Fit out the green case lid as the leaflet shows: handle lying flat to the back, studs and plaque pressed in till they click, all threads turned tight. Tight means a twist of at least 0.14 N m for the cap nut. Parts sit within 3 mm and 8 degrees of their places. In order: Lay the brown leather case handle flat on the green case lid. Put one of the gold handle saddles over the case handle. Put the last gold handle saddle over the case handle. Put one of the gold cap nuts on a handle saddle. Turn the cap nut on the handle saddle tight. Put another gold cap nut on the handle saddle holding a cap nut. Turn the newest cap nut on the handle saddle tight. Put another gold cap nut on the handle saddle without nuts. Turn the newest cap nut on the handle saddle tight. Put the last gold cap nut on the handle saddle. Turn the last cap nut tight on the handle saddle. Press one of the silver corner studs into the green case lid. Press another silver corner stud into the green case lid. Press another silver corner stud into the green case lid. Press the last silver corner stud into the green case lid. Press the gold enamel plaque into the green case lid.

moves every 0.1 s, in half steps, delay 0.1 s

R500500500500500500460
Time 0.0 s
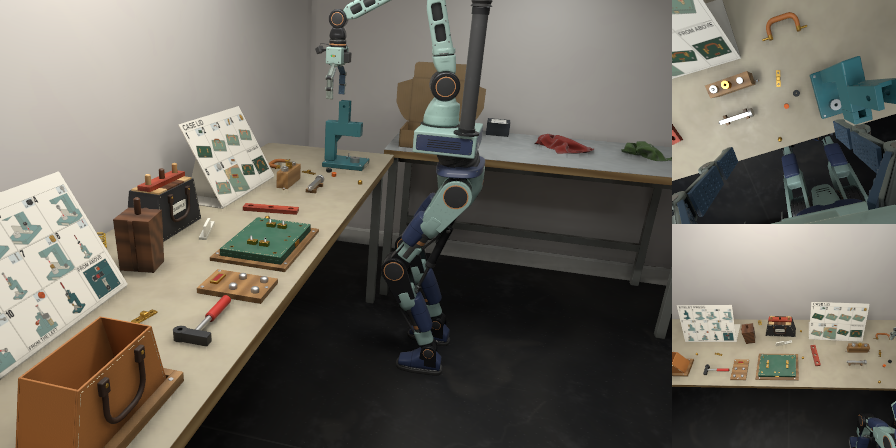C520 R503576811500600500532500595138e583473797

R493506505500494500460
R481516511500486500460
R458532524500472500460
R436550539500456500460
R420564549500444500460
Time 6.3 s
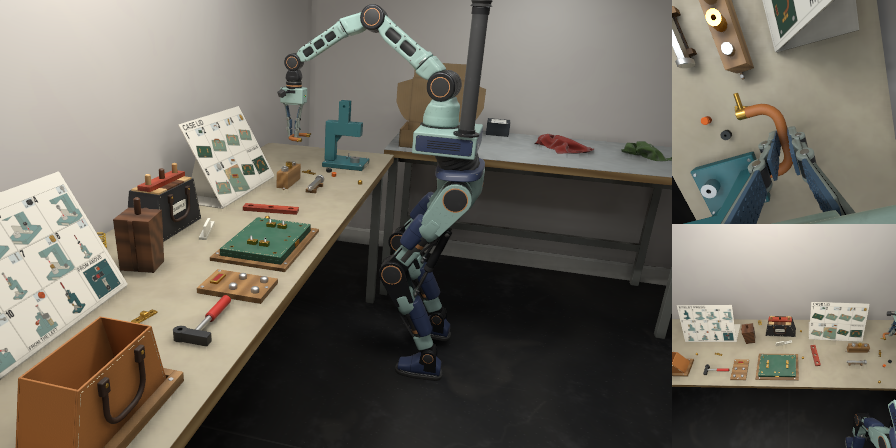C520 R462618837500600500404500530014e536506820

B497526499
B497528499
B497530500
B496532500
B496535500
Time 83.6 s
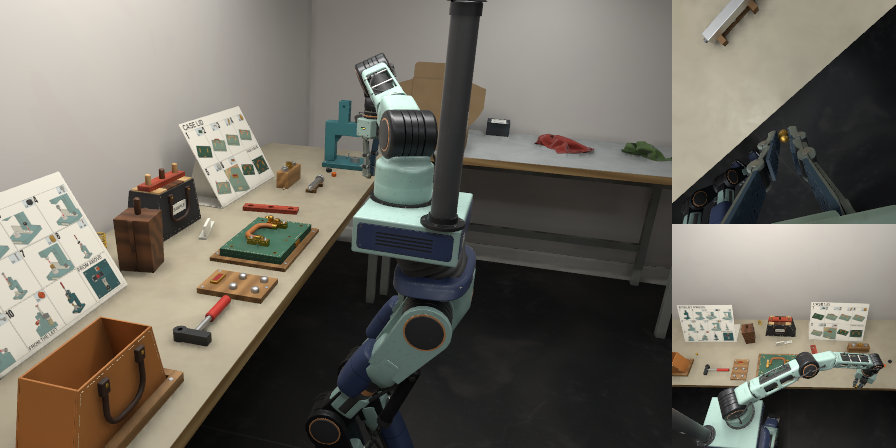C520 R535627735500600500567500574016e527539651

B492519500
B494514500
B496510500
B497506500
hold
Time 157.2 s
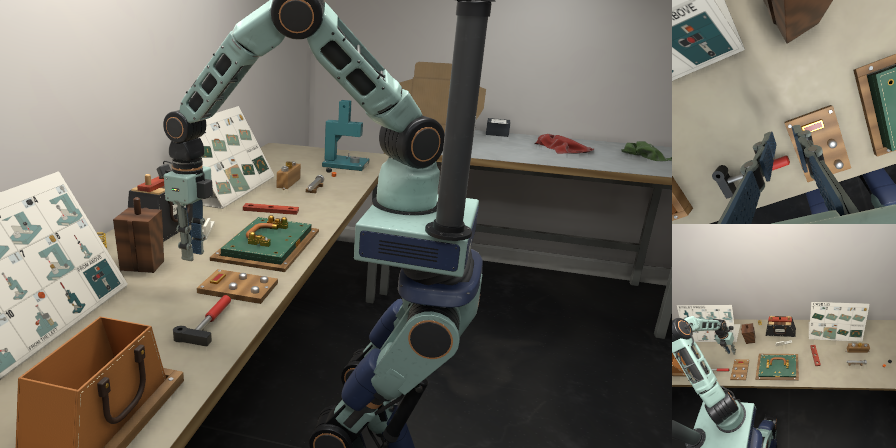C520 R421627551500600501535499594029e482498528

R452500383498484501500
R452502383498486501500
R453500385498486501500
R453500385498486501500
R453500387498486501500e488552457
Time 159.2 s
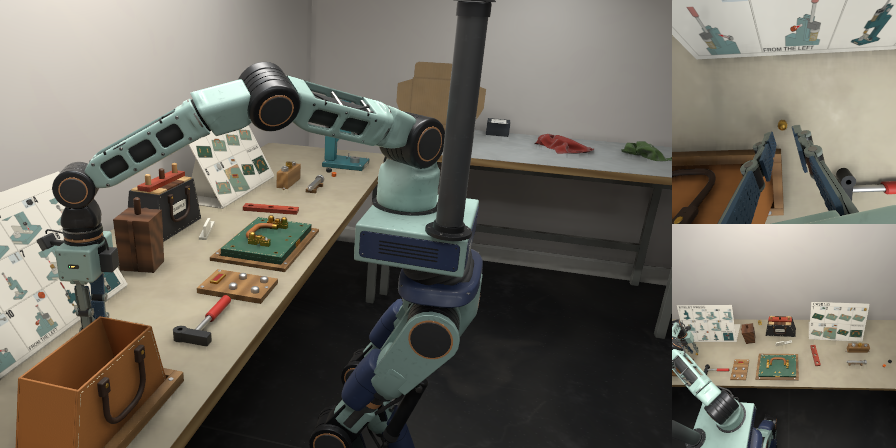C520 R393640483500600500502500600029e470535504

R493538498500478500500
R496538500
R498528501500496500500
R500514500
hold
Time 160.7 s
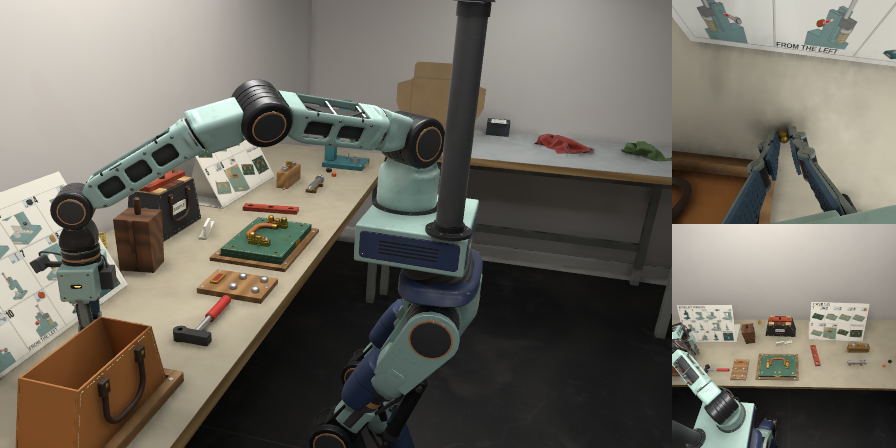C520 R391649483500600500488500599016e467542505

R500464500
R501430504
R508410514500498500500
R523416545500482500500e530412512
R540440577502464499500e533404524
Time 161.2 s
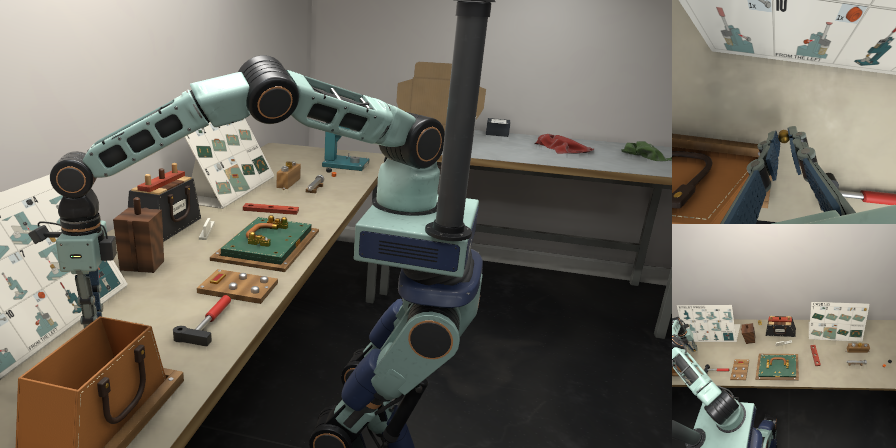C520 R392633486499600500486500599016e470532506

R549468597501456497500e527412539
R554490604501454497500e522426547
R555500605501454497500e519436551
R555500607502454499500
R555498605502456499500
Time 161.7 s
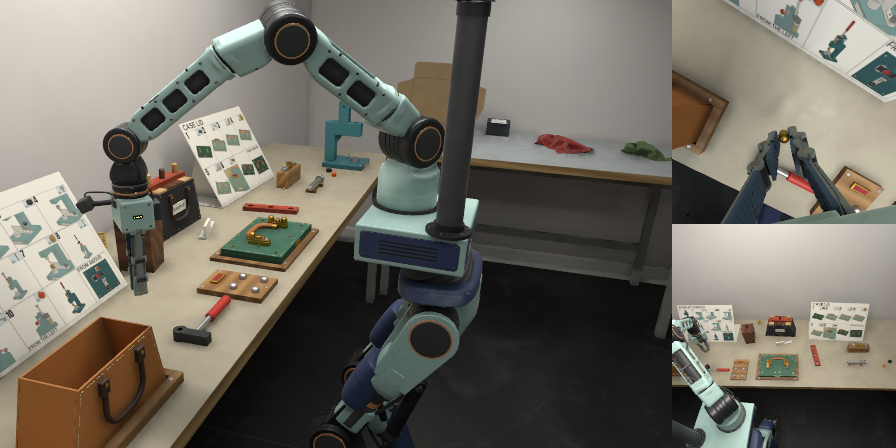C520 R407627513499600500446500584016e478508517

R555498605501454497500
R553498606499454498500
R553500606499454498500
R555500605502454499500e517470562
R555500607502454499500e519472561
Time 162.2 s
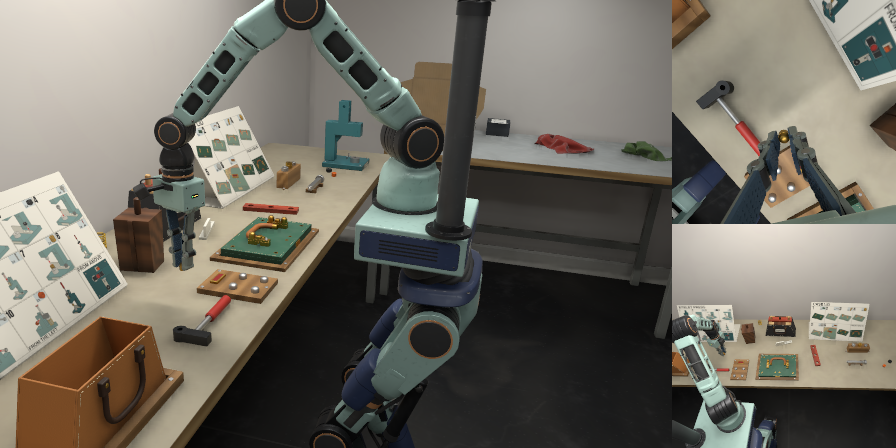C520 R422627543500600500415500553016e482495536

R555498605500456500500e518476566
R555500605499454498500
R555500605502454499500
R552500604502454499500
R554500604500454500500
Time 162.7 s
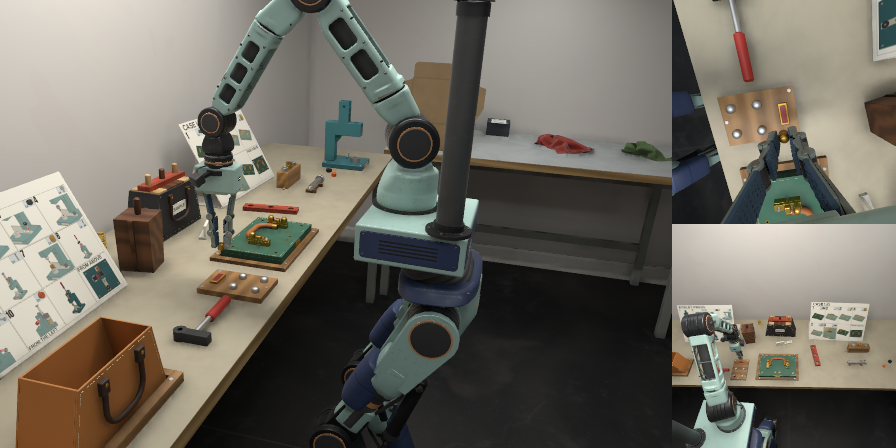C520 R437627572499600500401499512016e488488555

R554500608500454500500
R555498605500456500500
R555500605502454499500e524498559
R551506601502456499500e521502556
R544514588500460500500e515508556
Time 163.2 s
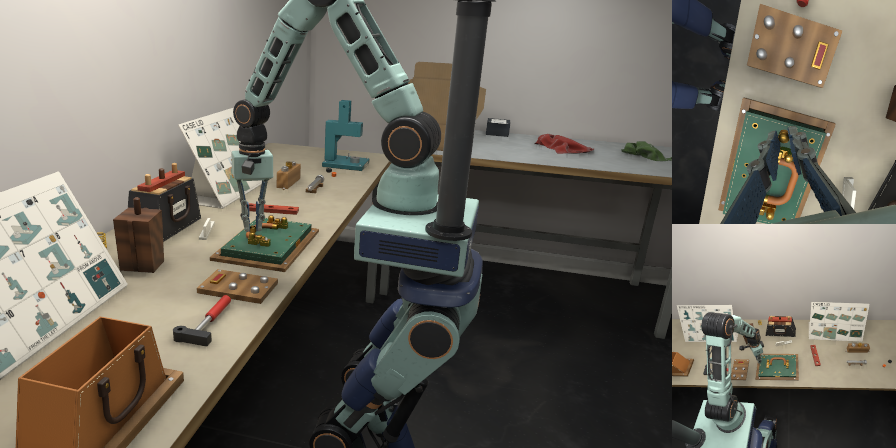C520 R452627601500600500405500469016e495486574

R527524556500476500500e503514542
R510530522502492499500
R501520502
hold
hold
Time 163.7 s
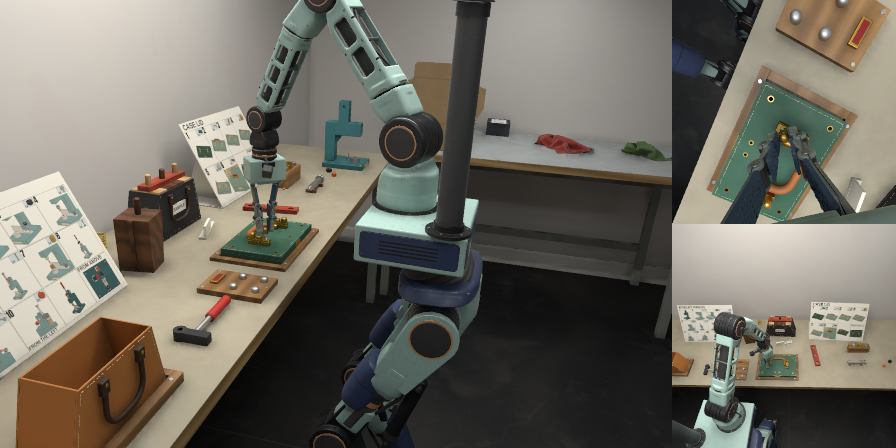C520 R457633611500600500411500455016e496489583

hold
R503508497
R506516498
R504518499
R500514500
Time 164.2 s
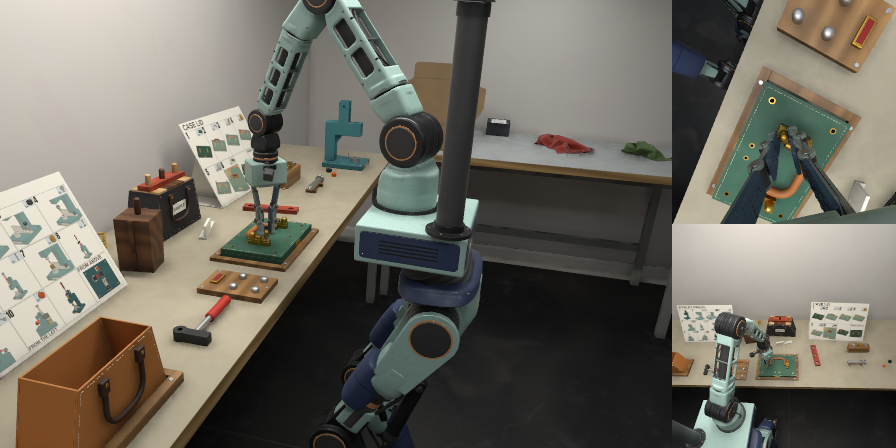C520 R458635611500600500411500455016e495490584

hold
hold
R500500500
hold
R500500500500508500500
R500500500500550500500
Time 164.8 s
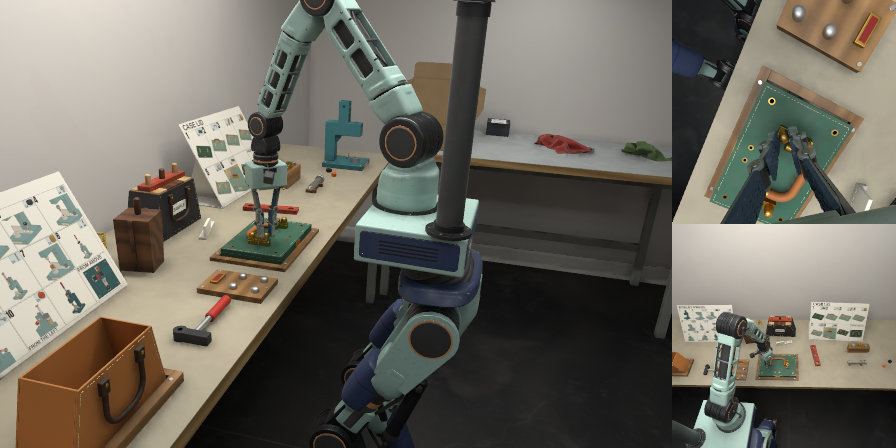C520 R458636611500600500410500456016e494491585

R500500500500594500500
R500500500500614500500
R502500499500616500500e474504465
R503500501499616498500
R503500501499616498500
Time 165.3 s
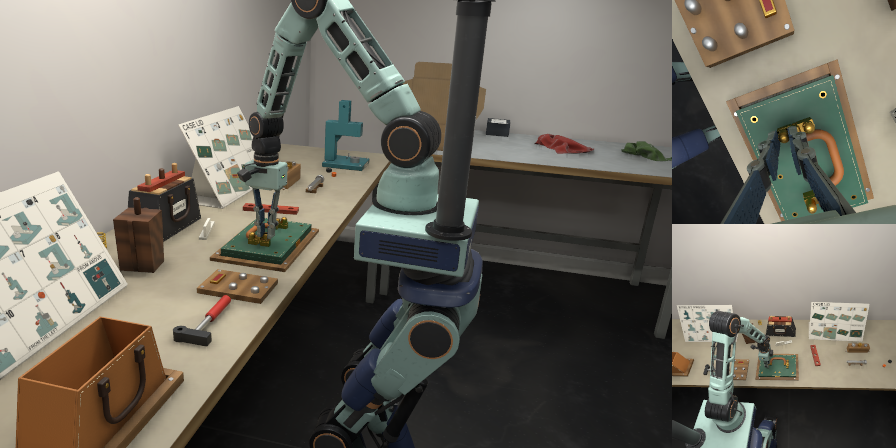C520 R458636611499600500411499545016e489491578

R503500501501618497500
R503500501501618497500e471514457
R503500501499616498500
R503500501499618498500
R503500501499616498500e469518456
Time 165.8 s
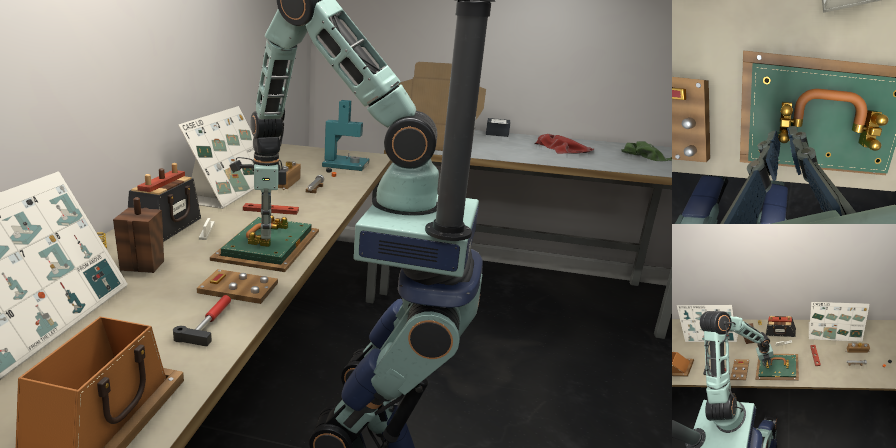C520 R458636611499600500502500600016e483493569

R503500501499616498500
R503500501501618497500
R504500499501616497500
R502500499499616498500
R503500501499616498500e474530459
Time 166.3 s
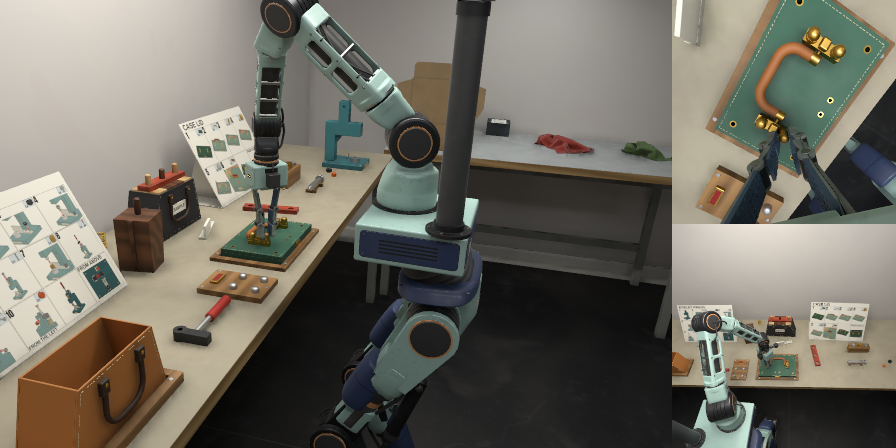C520 R458636611499600500591501542016e476498558

R503500501501618497500
R502500499501616497500
R502500499501618497500e474534460
R503500501499618498500
R503500501499618498500
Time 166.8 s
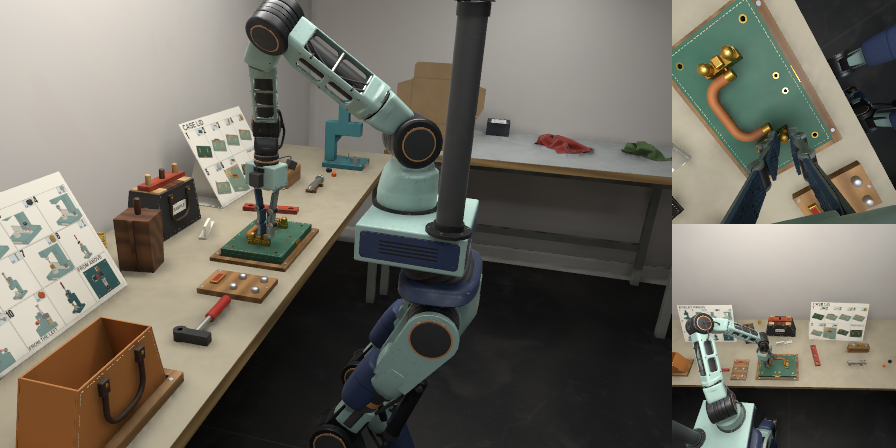C520 R458636611499600500577501436016e470506548

R503500501499616498500e479536467
R501500502501618497500
R501500502501618497500
R501500502502616499500e485534476
R501500502502616499500
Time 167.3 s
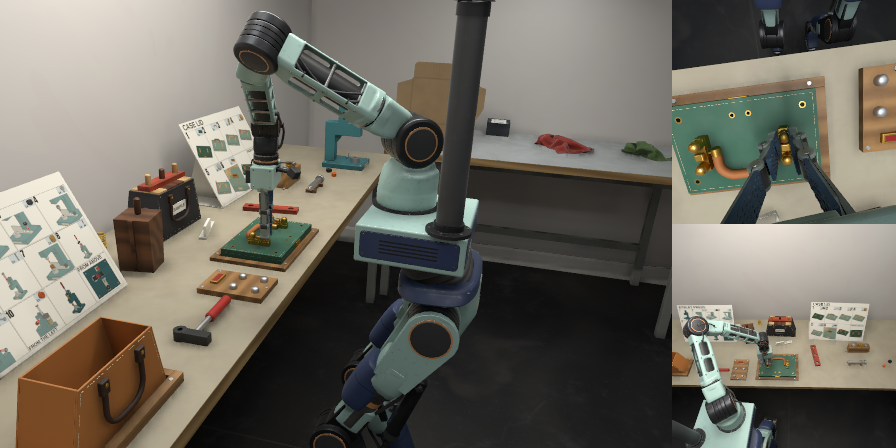C520 R458636611499600500476499403016e465515540

R501500504502618499500e488532479
R501500504502610499500
R501500504501570497500
R501500504501524497500
hold
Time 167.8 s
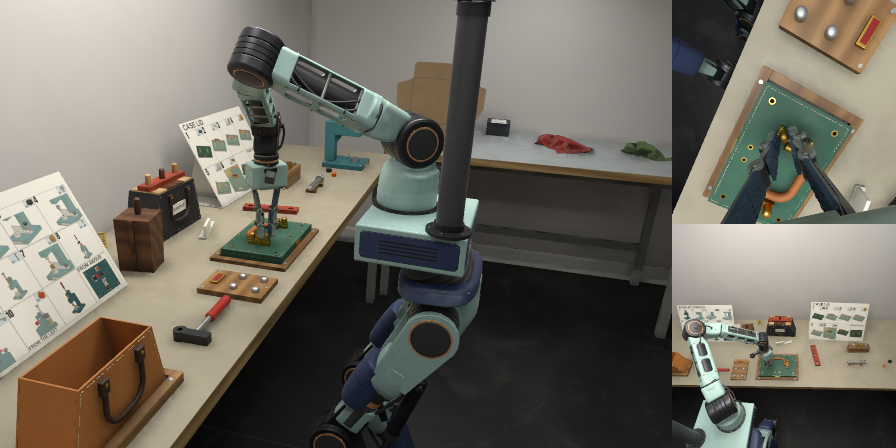C520 R458636610499600500411499455016e462521536

hold
R501500504502500499510
R501500504502500499507
hold
R502502499499498498500
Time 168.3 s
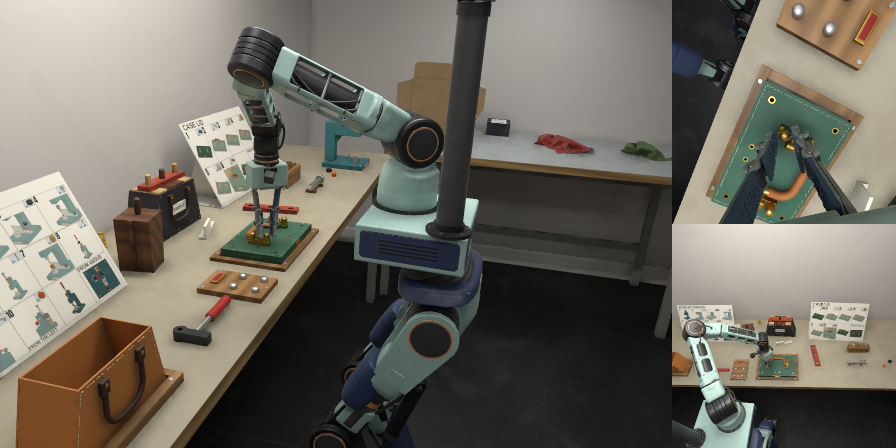C520 R458636611499600500410499456024e462521535

R502502499499490498500
R501498497500450500500e503492503
R498496494500406500500
R499496496500386500500
R499498498500380500500e514470520
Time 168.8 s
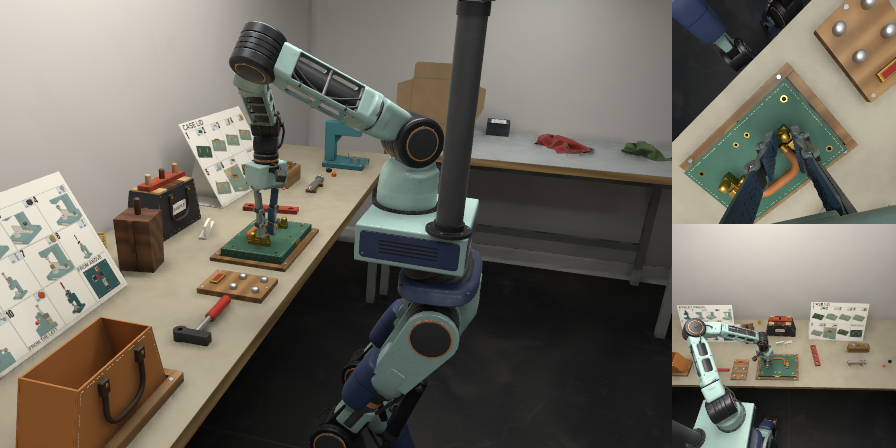C520 R458636610500600500441500419023e463519536

R500500500500382500500
R500500500500382500500
R500500500500384500500e516470526
R501500502500384500500
R500498500500384500500e518472530
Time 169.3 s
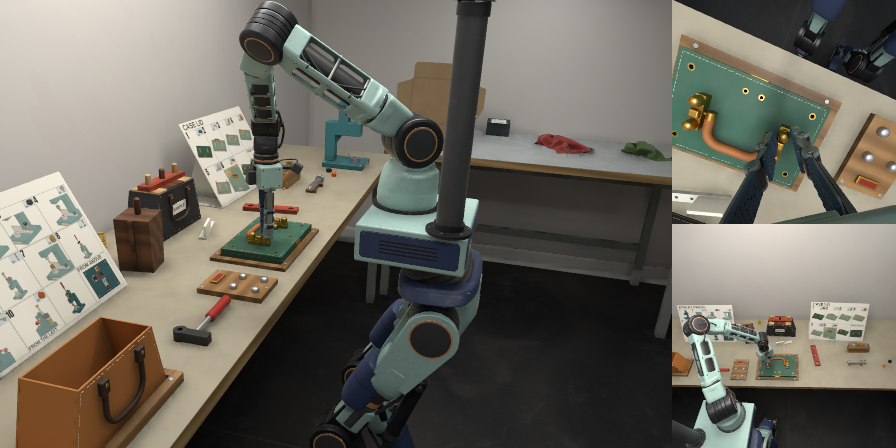C520 R458636610500600500548500412024e467510543

R500498500498382501500
R500500500499380498500
R500500500500382500500e521474533
R500500500500384500500
R500500500500386500500
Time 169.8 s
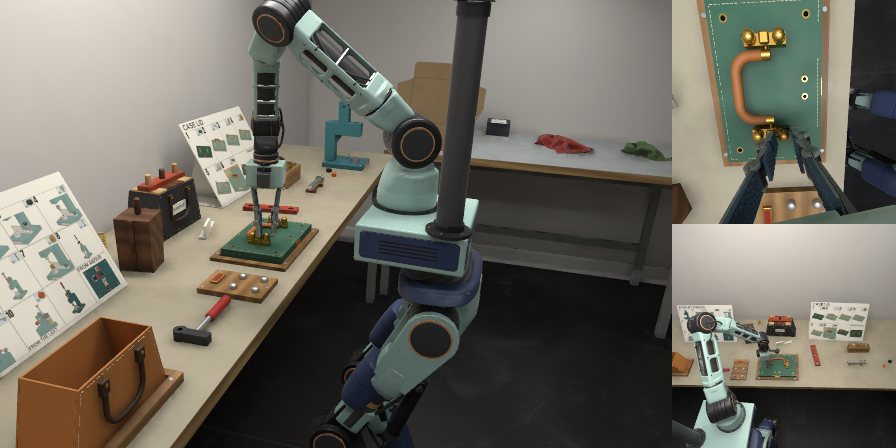C520 R458636611500600500600500506023e473502552

R498498501498384501500
R500498500498382501500e522480536
R500500500500382500500
R500500500500382500500
R500500500500382500500
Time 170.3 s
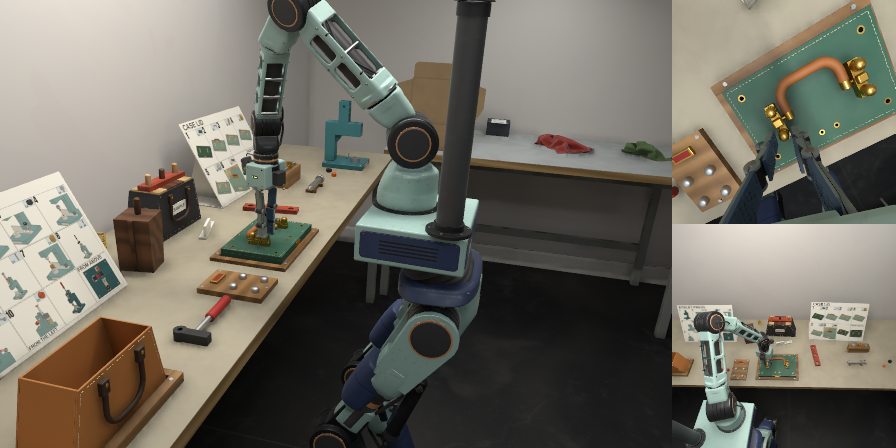C520 R458636611500600500539500592024e479496562

R500500500500384500500
R500500500498384501500e523488534
R500500500498384501500
R500500500500382500500
R500498500501382502500
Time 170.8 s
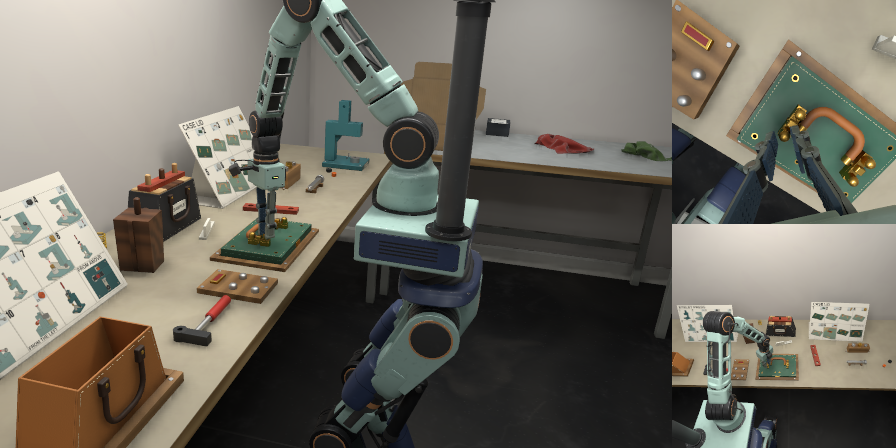C520 R458636611500600500434500575023e486492572

R500500500498384501500
R500502500500384500500e519496533
R500502500501384502500
R500500500499392503500
R500500500498434501500e511500517
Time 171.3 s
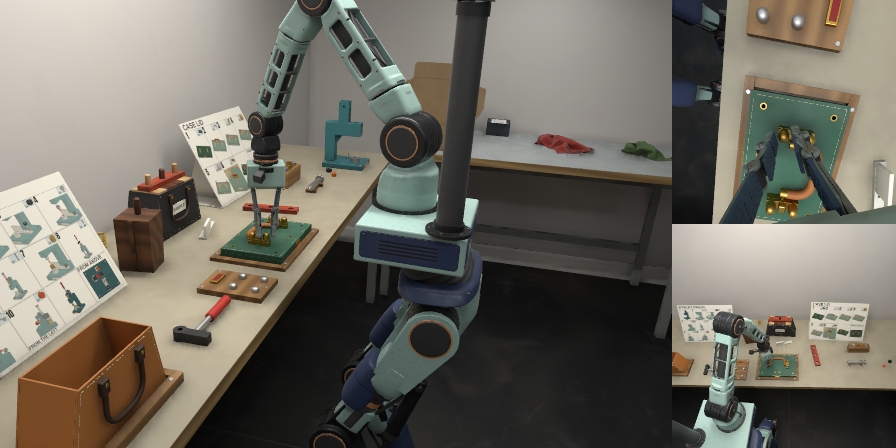C520 R458636611500600500404500473023e492490582

R500500500500478500500
hold
hold
hold
hold
R500502500500500500489
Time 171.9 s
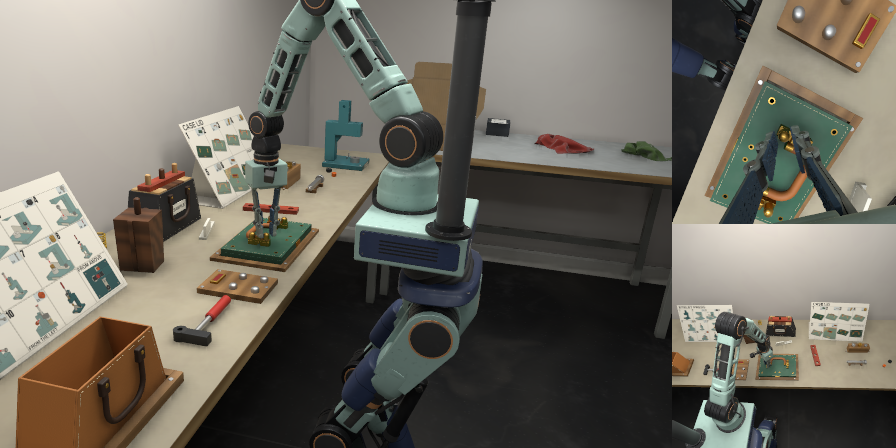C520 R458636611500600500411500455024e494490584

hold
R500500500
hold
hold
hold
R500500500500526500500
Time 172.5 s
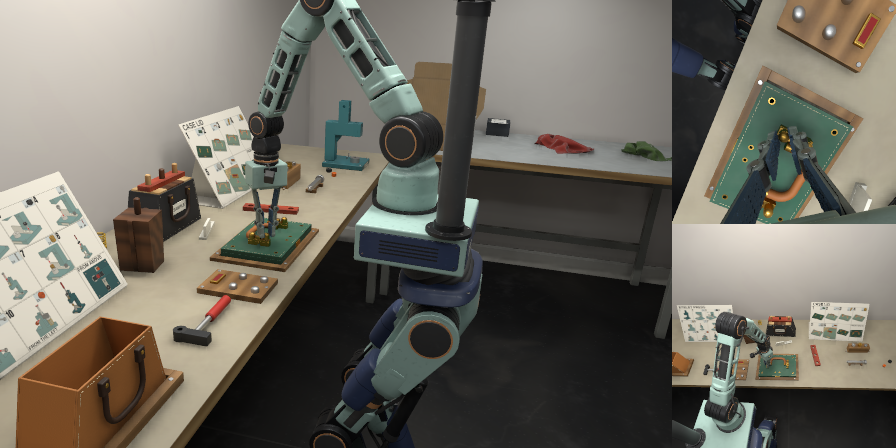C520 R458636611500600500411500455017e494491584

R500502500500574500500
R500502500499608498500
R500504500499616498500
R500504500501618497500e473508461
R502504499501618497500
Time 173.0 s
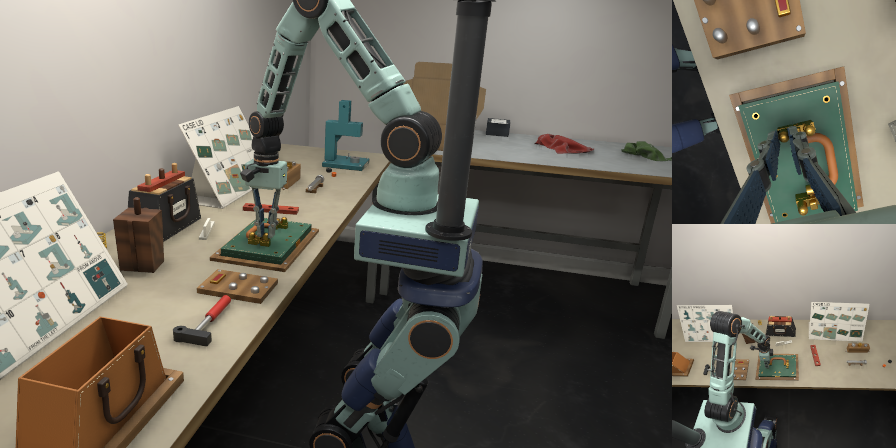C520 R458636611499600500406500535017e490491580

R502504499501616497500e471510462
R502504499500618500500
R502504499500616500500e470514460
R502504499499618498500
R502504499500618496500
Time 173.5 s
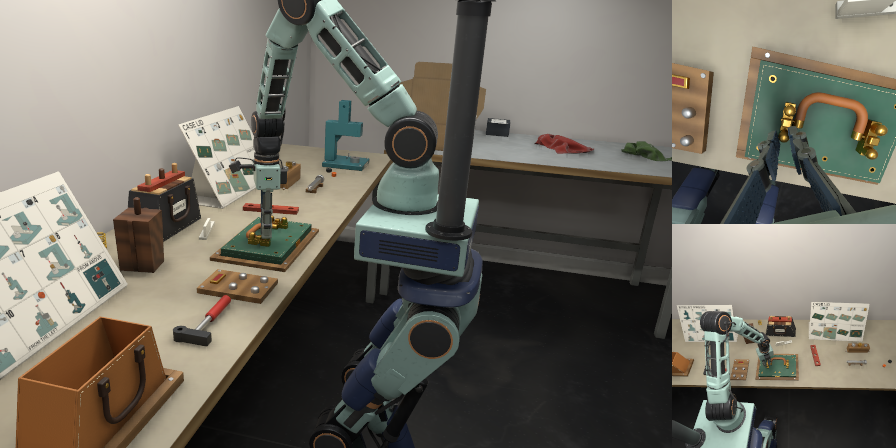C520 R458636611499600500491500600017e483493569

R502504499501616497500
R502504499500618500500
R502504499500618500500
R501504497499616498500e470528456
R501504497499618498500
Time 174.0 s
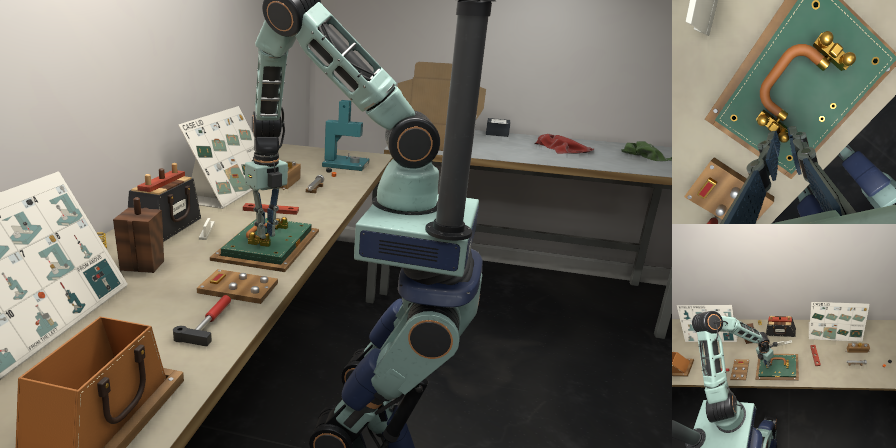C520 R458636611499600500585501552017e477498559

R501504497499618498500
R501504497499618498500
R501504497501618497500e474536459
R501504497501616497500
R501504497500618500500e477536466
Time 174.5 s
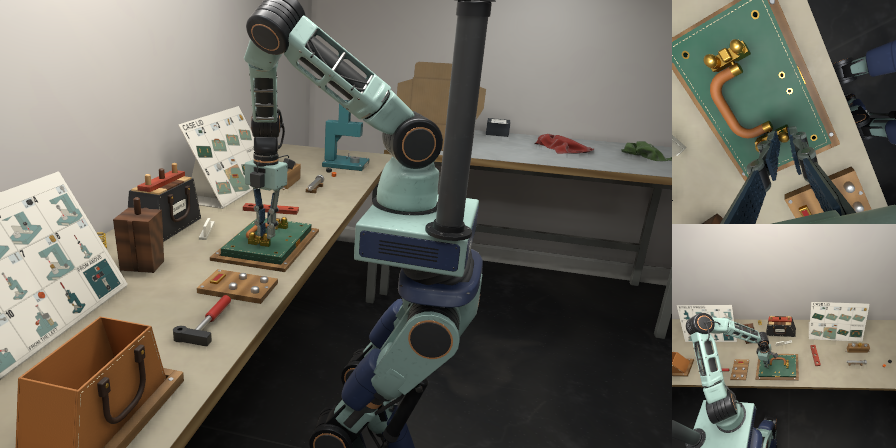C520 R458636611500600500584500445017e470505549

R499504498500616500500
R500504500499618498500
R500504500499618498500e482534470
R500504500502618499500
R500504500502618499500
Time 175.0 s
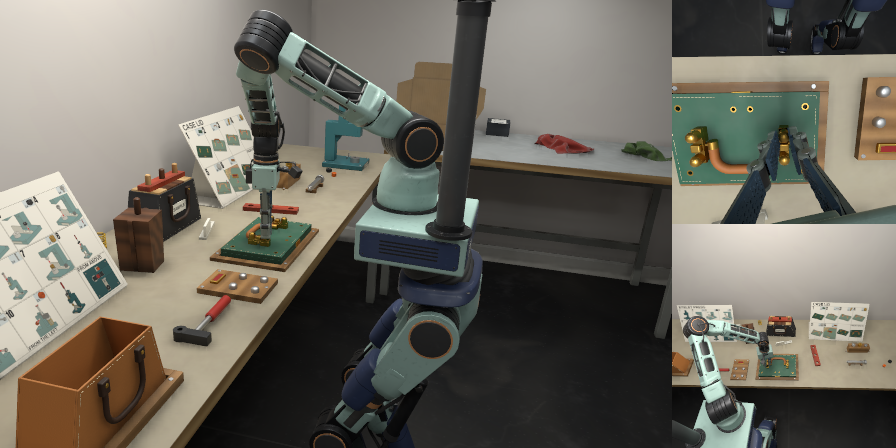C520 R458636610499600500487499401017e465514541

R500504500500618500500e485534478
R500504500500616500500
R500504500501590497500
R500502500499544498500
R500502500500512500510
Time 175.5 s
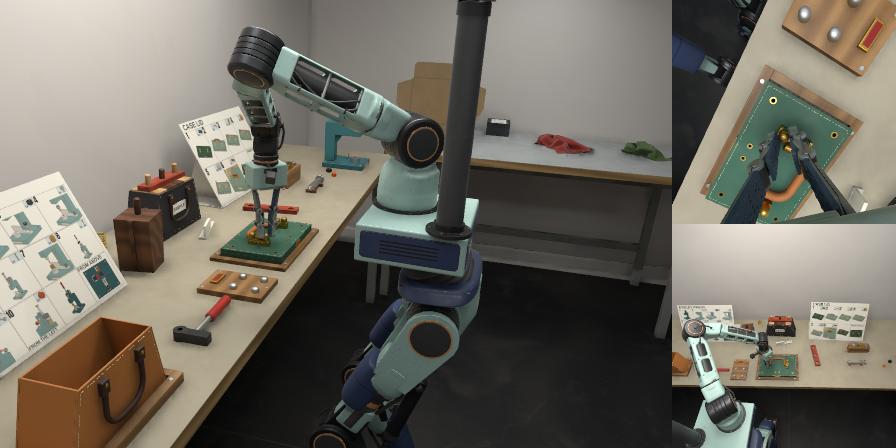C520 R458636610500600500411500454017e462521535

R500502500500500500507
hold
hold
R500502500499474498500e500500500
R500500500500426500500
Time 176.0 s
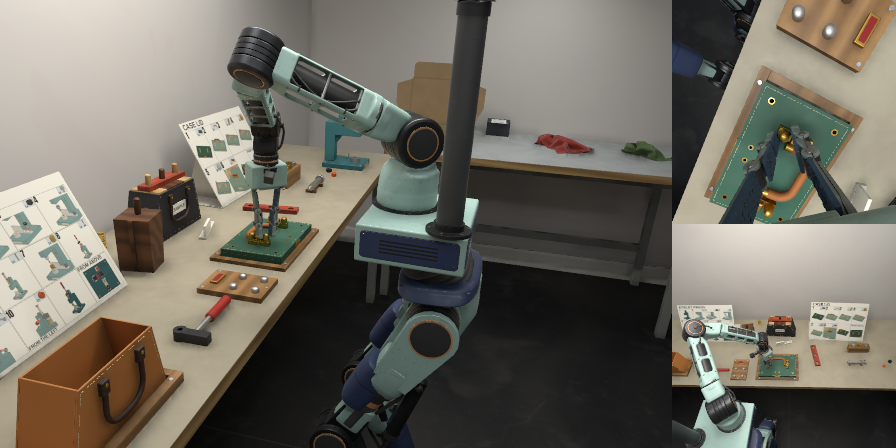C520 R458636610499600500412499453024e462521535

R502500499500392500500e509476514
R502500499500382500500
R500498500500382500500
R500498500500382500500e515470522
R502500499500382500500
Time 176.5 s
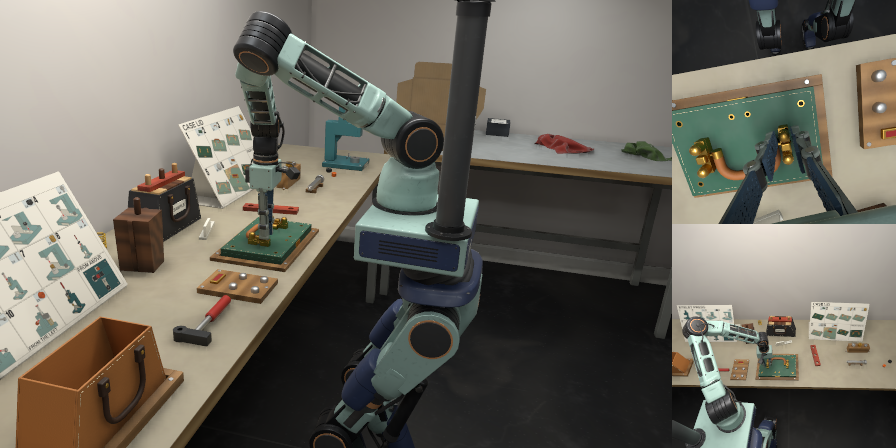C520 R458636611500600500494500400024e465515540

R500500500500382500500
R500500500500384500500e516470526
R500500500500382500500
R500500500500382500500
R501500502500384500500e519474533
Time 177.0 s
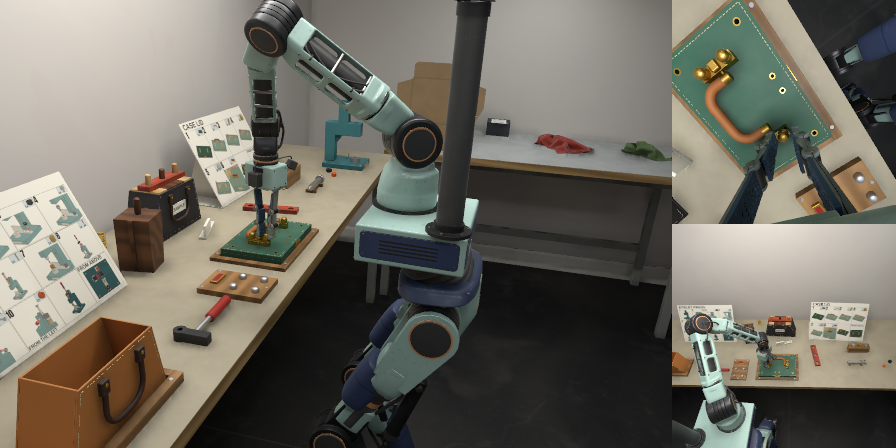C520 R458636610500600500587500452024e469507547

R500500500500384500500
R500500500500384500500
R500500500498382501500e522476536
R500500500497384499500
R500500500500382500500
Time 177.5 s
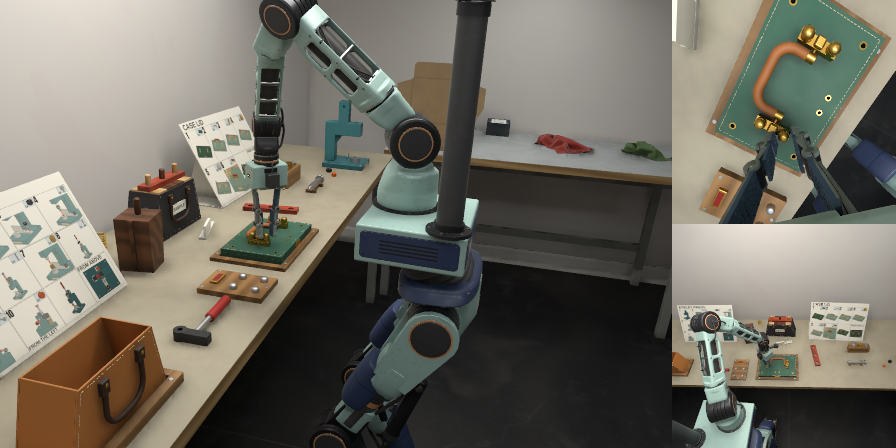C520 R458636611500600500582500558024e475499557

R500498500500384500500
R502498499500384500500
R500500500500384500500e522486535
R500500500500384500500
R498500501498382501500
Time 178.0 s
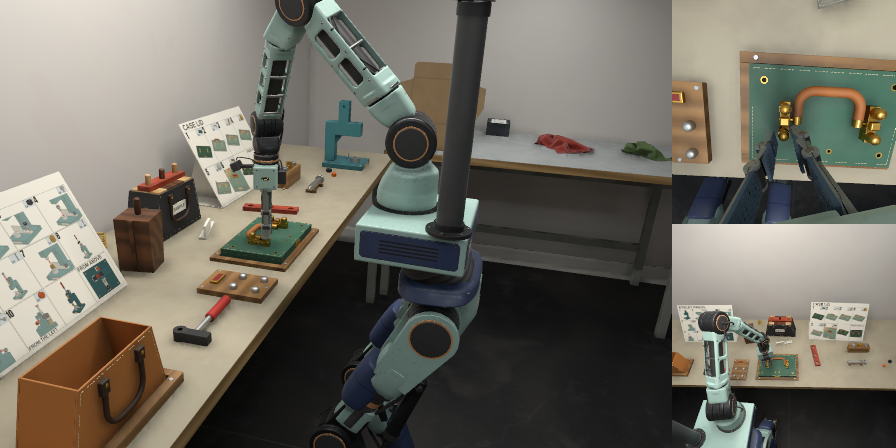C520 R458636611500600500484500599024e482494567

R500500500498382501500
R500500500500384500500e522492530
R500500500500384500500
R500502500498382501500
R501502502499384503500e521496533
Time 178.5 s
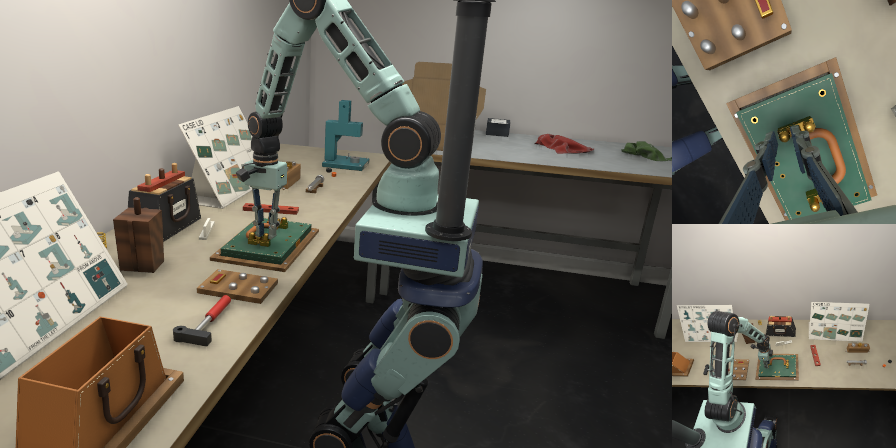C520 R458636611500600500404500529024e489491577

R499502498501382502500
R500502496500412500500
R502502499500458500500
R500502500500490500500
R500502500
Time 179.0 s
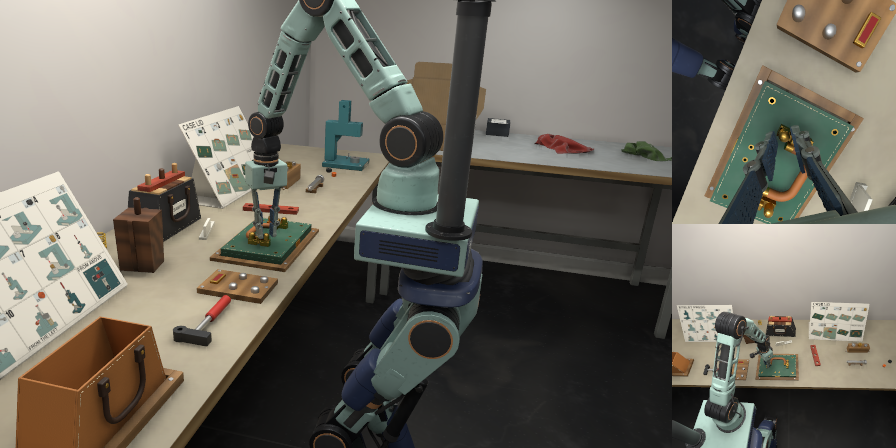C520 R458636611500600500411500455024e493491584

hold
R500502500498502501489
hold
hold
hold
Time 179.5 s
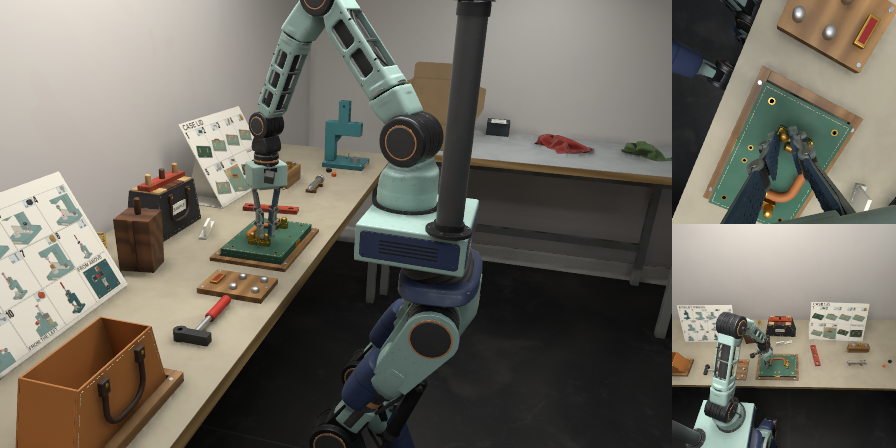C520 R458636611499600500411499455017e494491585

R500502500499528498500
R500502500501574497500
R502502499502608499500
R502502499500620500500
R502504499499620498500e471508462
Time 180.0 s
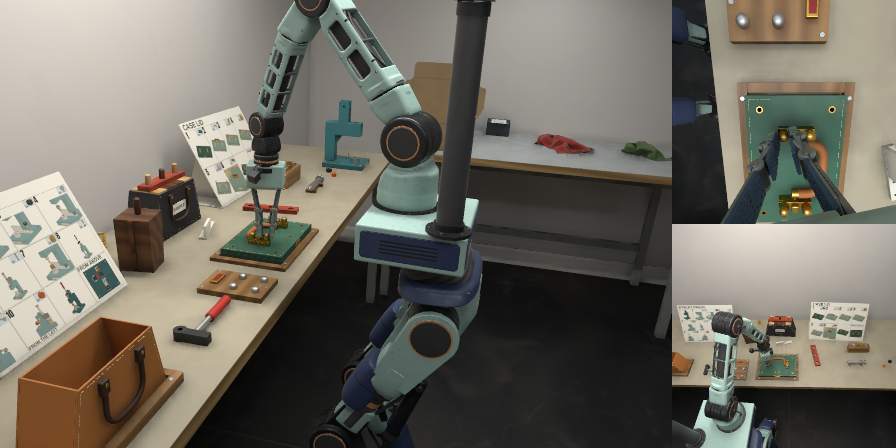C520 R458636611499600500401499513017e491491581

R502504499499616498500
R502504499499618498500
R502504499499618498500
R502504499499618496500e467518457
R502504499499616496500
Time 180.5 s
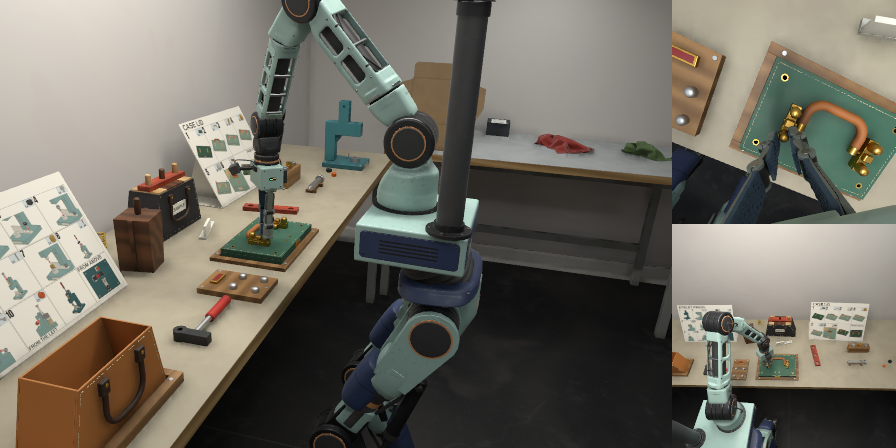C520 R458636611499600500468500595017e485493572

R502504499501618497500
R502504499501620497500
R502504499499618498500e469524458
R502504499499616498500
R502504499501616497500
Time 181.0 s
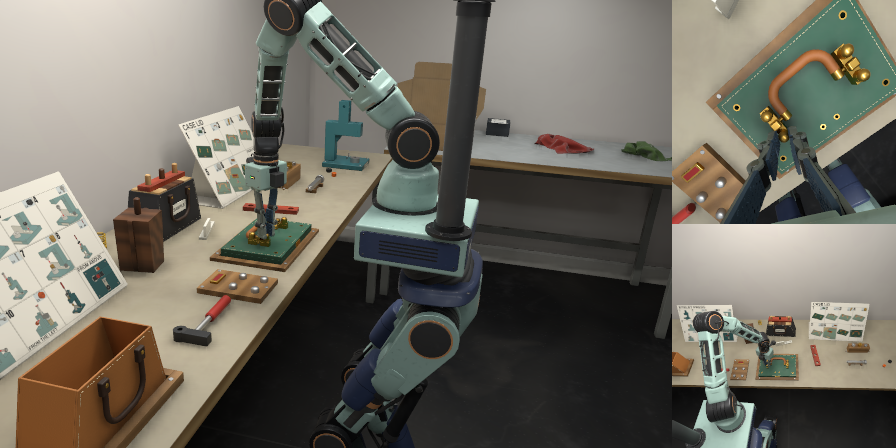C520 R458636611499600500572501569017e478497561

R502506499501618497500
R502506499501618497500e471532457
R501506497499618498500
R501506497499618498500e473536461
R501506497501616497500
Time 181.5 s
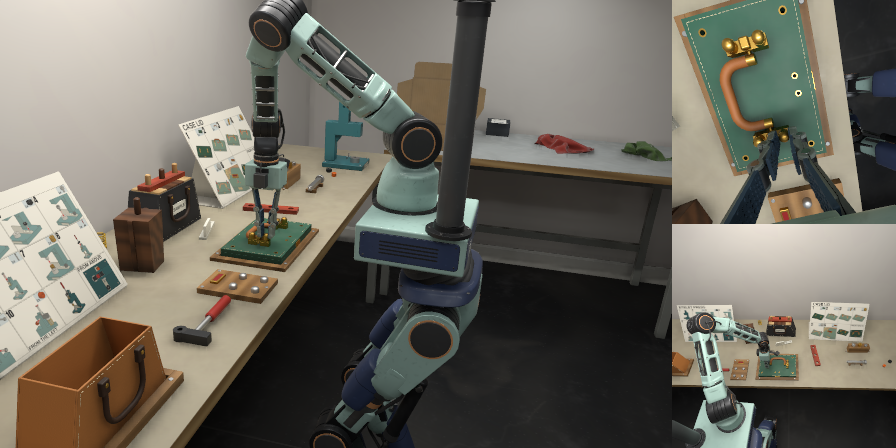C520 R458636611499600499594500466017e471504551

R501506497501620497500
R502506499500618500500e480536469
R502506499500618500500
R499506498499618498500
R499506498499618498500e482536475
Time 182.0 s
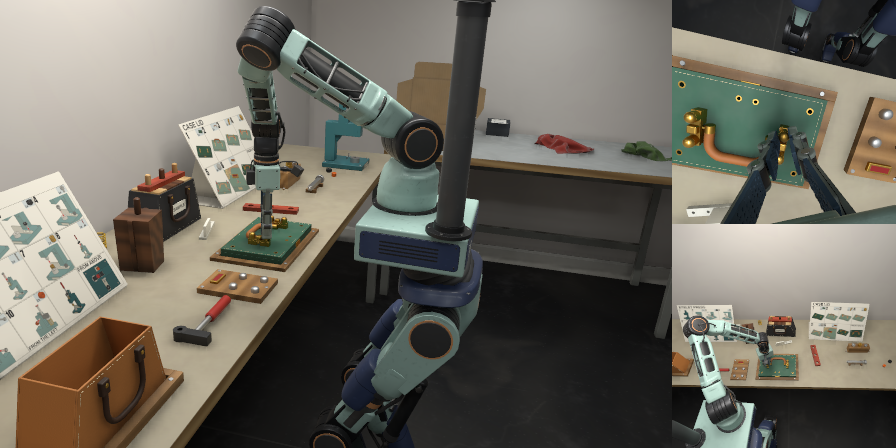C520 R458636610499600500509500400016e466513542

R499506498499618498500
R499506498501618497500
R499506498502616499500e487534477
R499506498500590500500
R500504500500544500500
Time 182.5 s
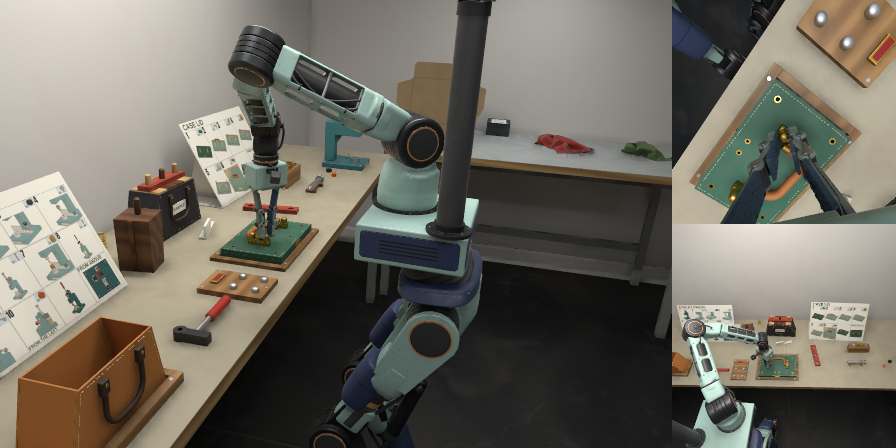C520 R458636610499600500416500446016e462521535

R500502500500510500510
R500502500500500500508
hold
hold
R499502498499472498500
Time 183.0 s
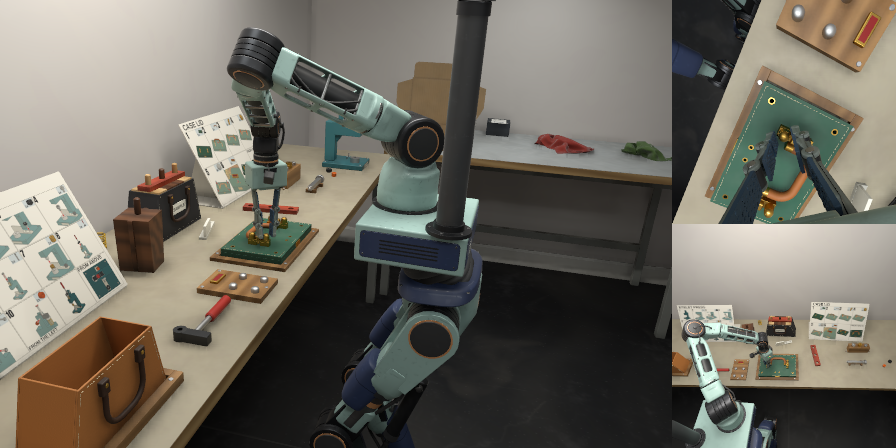C520 R458636610499600500410500455024e462522535

R499500498499424498500e505486509
R502500499500392500500
R502500499500384500500e511472519
R500500500500384500500
R500500500500382500500e513472523
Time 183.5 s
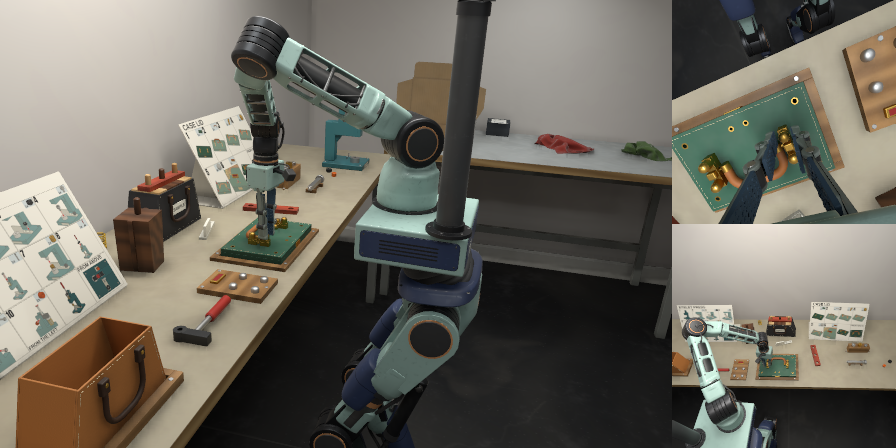C520 R458636610500600500472500404024e464517538

R501498502498382501500
R500498500500384500500
R500500500500382500500e516472526
R500500500500384500500
R500500500500382500500
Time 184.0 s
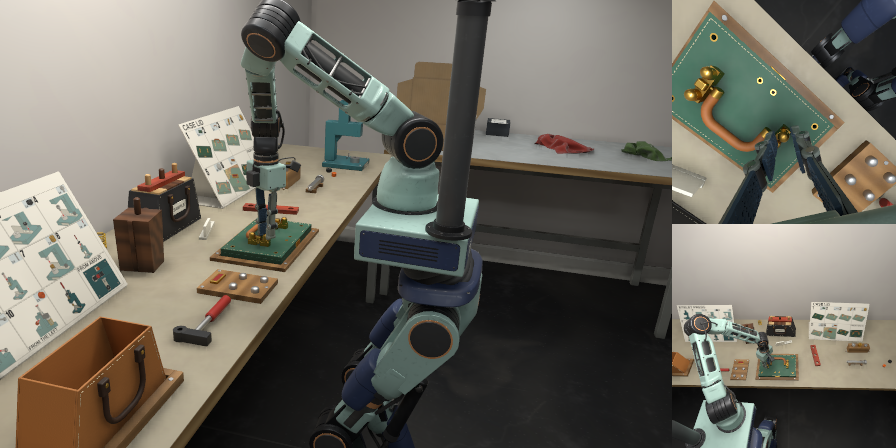C520 R458636610500600500574500432024e468508545

R500500500500382500500e521472533
R500500500498384501500
R500500500497382499500
R500500500500382500500e522476535
R500500500500382500500
